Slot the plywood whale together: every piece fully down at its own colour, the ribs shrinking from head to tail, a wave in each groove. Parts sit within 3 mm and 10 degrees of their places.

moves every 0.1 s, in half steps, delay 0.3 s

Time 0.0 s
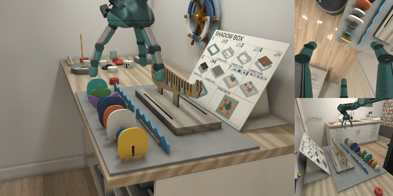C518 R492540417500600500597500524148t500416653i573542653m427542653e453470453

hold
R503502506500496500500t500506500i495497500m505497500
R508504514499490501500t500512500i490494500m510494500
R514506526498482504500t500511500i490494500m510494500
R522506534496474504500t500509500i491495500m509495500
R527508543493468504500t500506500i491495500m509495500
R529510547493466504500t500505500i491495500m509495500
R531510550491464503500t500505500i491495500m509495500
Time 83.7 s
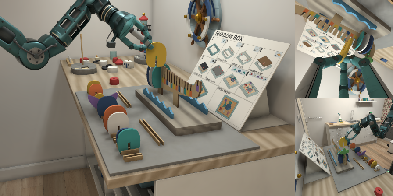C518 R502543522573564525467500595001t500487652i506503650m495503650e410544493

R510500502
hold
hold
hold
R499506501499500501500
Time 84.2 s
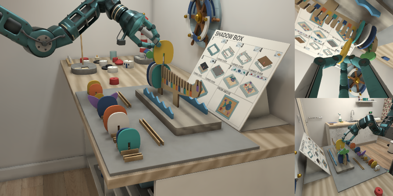C518 R508543531573564525467500595001t500487652i506503650m495503650e413537499

R499514501497502503500
R499524501
R497534500
R499546499500498500500
R500554497499496499500
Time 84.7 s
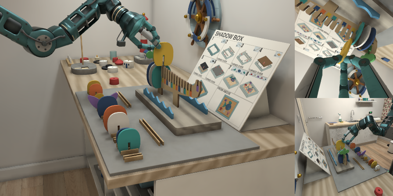C518 R508545532572565524468501595001t500487652i506503650m495503650e413537499

R500558497500496500500
R499556499500496500500
R501550499500496500500
R501542499500496500500
R501528499
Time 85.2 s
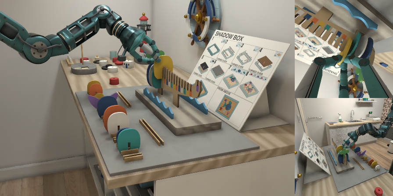C518 R508558531572565525466501594001t500487652i506503650m495503650e410541496

R500516500
R500508500
hold
hold
Rt500513493i486492490m514492490
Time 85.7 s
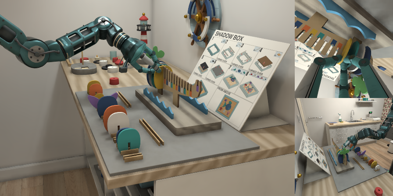C518 R508567531571565527464501593001t500487652i506503650m495503650e409544494

Rt500501500i499500500m501500500
Rt500499500i501500500m499500500
Rt500499500i501501500m499501500
Rt500499499i501501499m499501499
Rt500498499i502501499m498501499
Rt500497499i503501500m496502500
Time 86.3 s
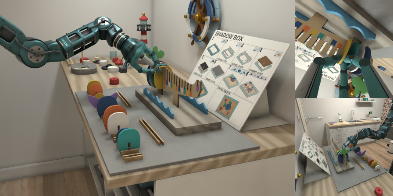C518 R508567531571565527464501593004t500484653i507504651m493504651e409544494

Rm495503500
Rt500499500m495503501
Rt500502500m495503502
R496496498
R485490493500498500500
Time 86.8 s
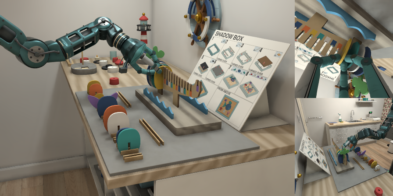C518 R508567531571565527464501593010t500481652i510506650m492505649e409544494

R471488478m497501502
R457490461500500500500i503502501m497502501
R450496440500502500500t500499501i504503501
R446502421i505503502
R445510411500502500500m499501501
